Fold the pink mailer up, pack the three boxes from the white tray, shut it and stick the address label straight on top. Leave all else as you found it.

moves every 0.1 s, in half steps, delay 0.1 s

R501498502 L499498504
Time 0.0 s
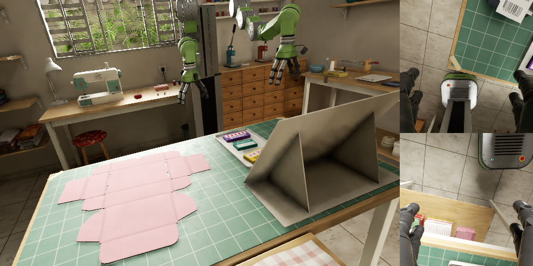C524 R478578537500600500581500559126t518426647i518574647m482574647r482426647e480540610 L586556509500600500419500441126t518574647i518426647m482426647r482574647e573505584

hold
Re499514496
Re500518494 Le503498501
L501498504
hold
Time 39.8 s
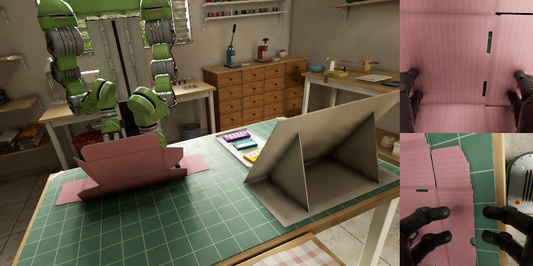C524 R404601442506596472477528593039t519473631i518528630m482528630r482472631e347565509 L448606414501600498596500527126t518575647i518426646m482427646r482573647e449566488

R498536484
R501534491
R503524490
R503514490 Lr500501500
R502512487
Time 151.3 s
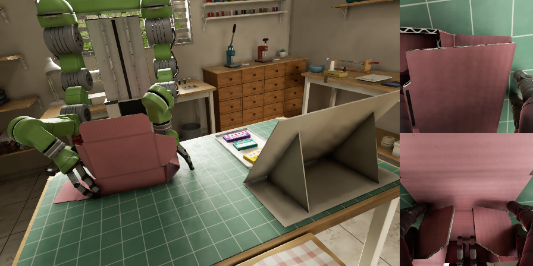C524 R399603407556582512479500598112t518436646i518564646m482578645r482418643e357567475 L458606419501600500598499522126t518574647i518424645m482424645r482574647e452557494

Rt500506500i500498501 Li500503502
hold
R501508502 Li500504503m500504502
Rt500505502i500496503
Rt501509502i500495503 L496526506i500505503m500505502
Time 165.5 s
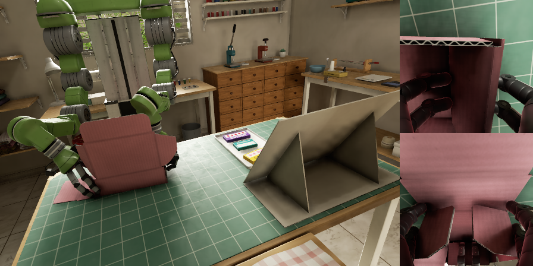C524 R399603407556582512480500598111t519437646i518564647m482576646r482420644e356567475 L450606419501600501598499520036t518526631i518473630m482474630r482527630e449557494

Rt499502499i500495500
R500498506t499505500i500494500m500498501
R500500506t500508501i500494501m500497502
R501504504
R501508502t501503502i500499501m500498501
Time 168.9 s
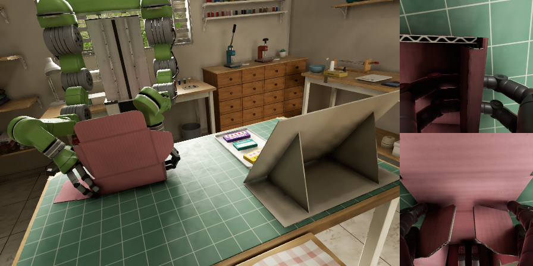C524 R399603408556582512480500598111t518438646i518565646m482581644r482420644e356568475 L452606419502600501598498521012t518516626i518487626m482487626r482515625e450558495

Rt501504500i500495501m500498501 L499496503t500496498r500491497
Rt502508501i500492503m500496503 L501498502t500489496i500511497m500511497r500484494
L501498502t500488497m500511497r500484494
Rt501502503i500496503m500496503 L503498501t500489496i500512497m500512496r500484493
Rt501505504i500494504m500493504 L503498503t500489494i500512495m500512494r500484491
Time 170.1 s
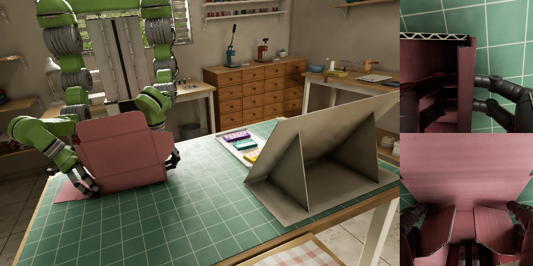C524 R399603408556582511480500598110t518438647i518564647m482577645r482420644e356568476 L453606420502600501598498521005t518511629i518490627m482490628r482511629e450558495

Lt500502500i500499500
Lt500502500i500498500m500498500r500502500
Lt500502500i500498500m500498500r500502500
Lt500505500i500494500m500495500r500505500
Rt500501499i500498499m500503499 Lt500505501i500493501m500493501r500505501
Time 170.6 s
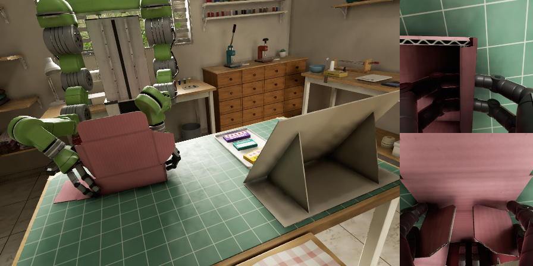C524 R399603408556582511480500598110t518438647i518564647m482576645r482420644e356568476 L453606420502600501598498521011t518514629i518487628m482487628r482514629e450558495

Rt500499498i500497499 Lt500504501i500492502m500492502
Rt500498497m500502500 L501500502500498500500i500494502m500494502r500503501
Rt501500498i500493501 L501500502i500496502m500496502
Rt501503499i500491503m500498502
Rt501509501i500493503m500496502 L500498500496500499500t501501500i500501500
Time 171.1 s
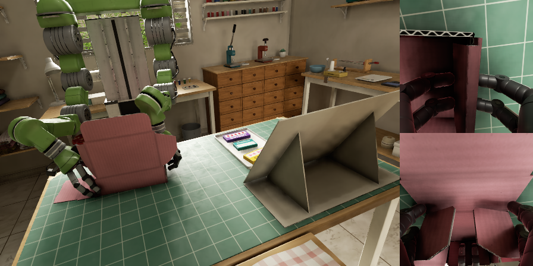C524 R399604408556582512480500598112t518437644i518564645m482580644r482420644e356568476 L453606420502600501598498521025t518519630i518477631m482477631r482519630e450558495

L500484500479498495500i500502500m500500501
L498468501460496489500i500503499m500501500e493524568
Rt500504504i500495502m500498501 L499462503450494486500m500503499
Rt500506505i500492502m500498500 L501464502448492487500i500503499m500504499
Rt500508506i500490503m500499500 L503470501448488487500i500503499
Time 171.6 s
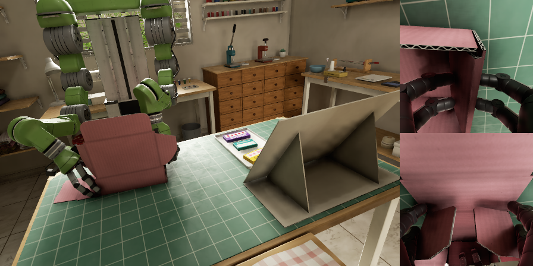C524 R399603408556582512480500598111t518438646i518565646m482580644r482421644e356567475 L453600419510596472597497525025t519519630i518478631m482478631r482519630e449562507

R501512504t501512505i500489503 L503476501452482483500i500503500
Rt501514502i500488503m500498501 L503484503460470484500i500503500
Rt502503499i500487502m500496501 L503492503467460486500
L505498502472454487500
L506498504476456487500
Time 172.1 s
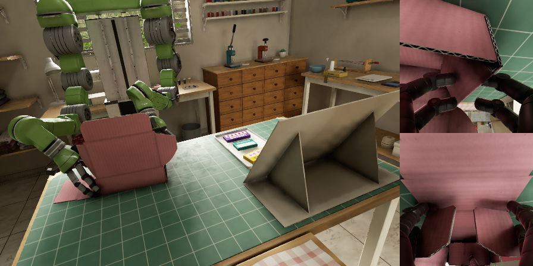C524 R399603408556582511480501598110t518438648i518564646m482579644r482421644e356568476 L454594419534577446586498550023t519520630i518480631m482481631r482519630e449569524

L505498502486472490500
hold
L503502501500498500500
hold
Lt500498500m500503500r500498500
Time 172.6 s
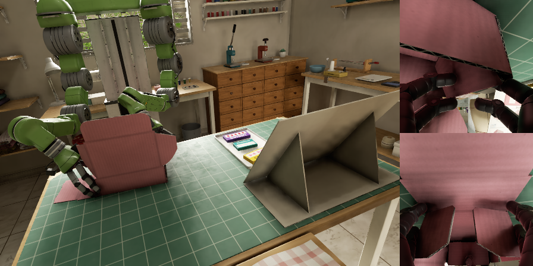C524 R399603408556582511480500598111t518437647i518564646m482578644r482420644e356568476 L455593419547570446576499565023t519520630i518480631m482481631r482519630e448569524

L502502499t500495500i500501500m500505500r500495500
Lm500505500
Lt500501500m500505500r500495500
Lm500505500r500495500
Lm500505500r500495500
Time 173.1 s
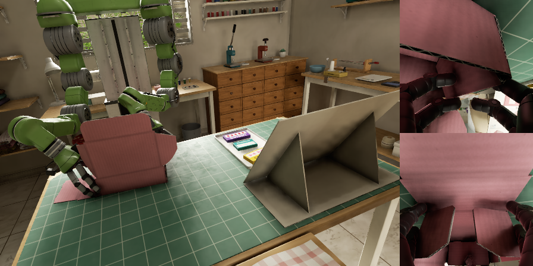C524 R399603408556582511480500598111t518437647i518564646m482578644r482420644e356568476 L455593419547570446576499564021t519518631i518480631m482487631r482514630e448569524

Lm500505500r500495500
Lm500505500r500495500
Lm500505500r500495500
Lt500498500m500502500r500498500
Lt500496499i500505498m500503498r500497498
Lt500495498i500506497m500504496r500496497
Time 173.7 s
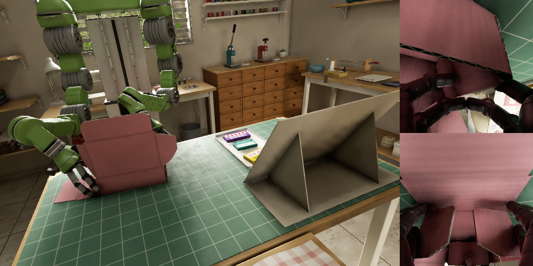C524 R399603408556582511480500598111t518437647i518564646m482578644r482420644e356568476 L455593419547570446576499564022t519519631i518480631m482493631r482507631e448569524

L502502499t500494498i500508497m500506496r500495497
L500508500i500508497m500506497r500494497
L500514500t500495498i500508497m500507497r500493497
L500520500t500494498i500508497m500508496r500492496
L498524501i500507497m500509495r500491495
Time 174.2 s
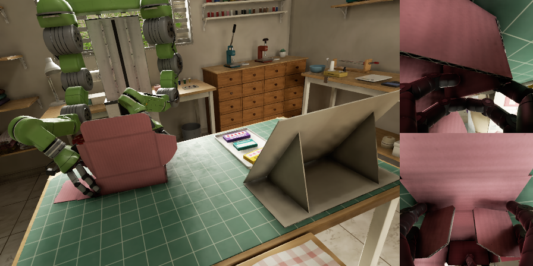C524 R399603408556582511480500598111t518437647i518564646m482578644r482420644e356568476 L455594419547570446576499564014t519515630i518485629m482494630r482506630e448570524

Rt500501499i500498500m500498502 L496528501t499493497i500507498m500510496r500490495
Rt500498498i500498501m500495503 L498532501i500507497m500510496
Rt500497497i500497501 L496536501
Rt500499498m500495503 L496540501
Rt500502499i500497502
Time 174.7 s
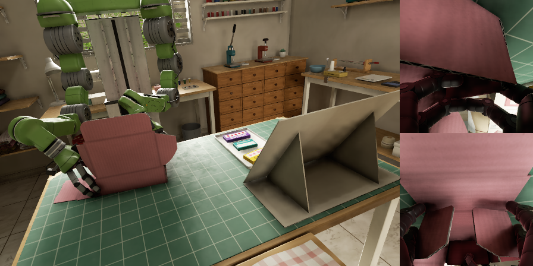C524 R399603408556582512480500598112t518435645i518563646m482577645r482419643e356567475 L455595419547569444577500564011t518515630i518488628m482495629r482506629e448570524

Rt500507501m500497502 L499542503
L499540503
Rt500509504i500501500m500501499 L499538503
Rt500515505m500504497 L499530504
Rt500518504i500500499m500505496 L501520504
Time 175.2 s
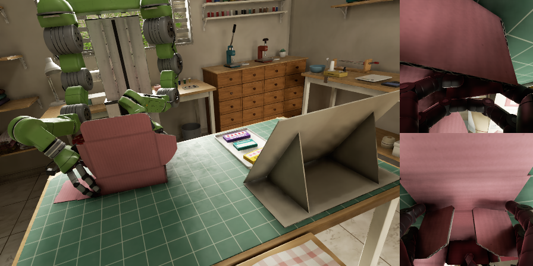C524 R399603408556582512480500598111t518436646i518563647m482579645r482419644e356567475 L455595419546569444577501564011t518515630i518489628m482495628r482506629e448570524

Rt500522503i500498499 L503514503
Rt501518503i500495500m500499500 L503510503
Rt501514502i500491502m500494504 L503508503
hold
hold
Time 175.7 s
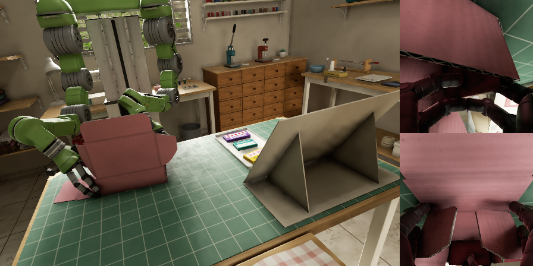C524 R399603407556582510480502598110t518440648i518566645m482583642r482422645e356568476 L455595419546570445577499564011t518515631i518488629m482495629r482506630e448570524

Rt501497498i500493503m500492504
Rt501493496i500492504m500489505 Lt500495497i500505497m500508496r500492496
Rt501490494m500488505 L501508502t500498499i500502499m500503499r500497499
Ri500491503m500488505 L501506502t500501500i500499500m500499500r500501500
Rt500500498i500491502 L501504502t500501500
Rt500508503i500490502m500492503 L500502500503502501500t500502500i500498500m500498500r500502500
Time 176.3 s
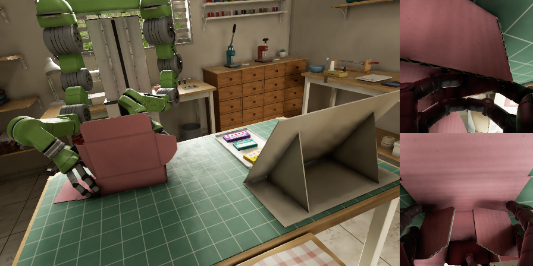C524 R398603408556582513479499598117t519430642i518563647m482577645r482420644e356567475 L455595419547570446577499564012t518515631i518487629m482494629r482507630e448570524

L499498498508520504500t500503499i500497500m500497500r500502499
L497496499513538506500t500505500i500494501m500491501r500507500
Rt499510504i500499499m500505497 L497496499519544510500i500494501m500484502r500510500
Rt499516504m500509496 L499502496524542513500t501501500i500495501m500482503
Rt499521504i500499499m500511495 L500510494531534514500m500489503
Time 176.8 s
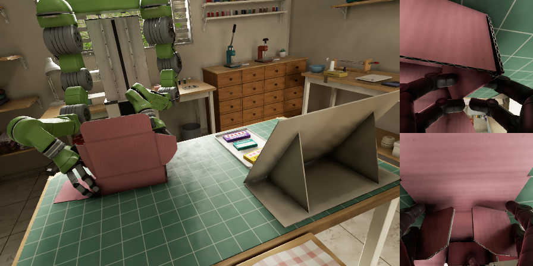C524 R398603408556582513479499598112t519435645i518563647m482575646r482420644e356567475 L454594419534575443587498550022t518520631i518482630m482491628r482512630e449569526

Rt500520503i500496500 L501516496536526519500i500498501m500498501
Rt501517502i500492501m500499500 L500520500540518522500t500499500m500503500
Rt502512501i500487503m500494503 L499524503542514523500
L501526502545510524500
L501526502543510525500i500501500
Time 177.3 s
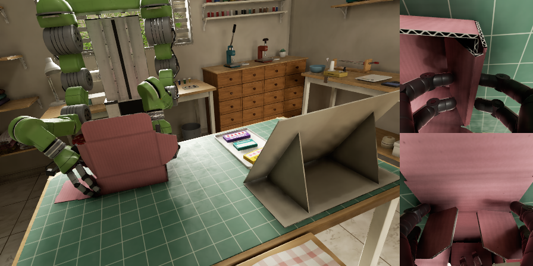C524 R399603407556582510480502598111t518441648i518568644m482585641r482422645e356568476 L453599419504595468597504525026t518519631i518477631m482480631r482519630e449565512

L503526501535508526500i500502500
L503526501525506527500i500503500
L503516501513504519500
hold
Rt501497499i500494502 Li500502499
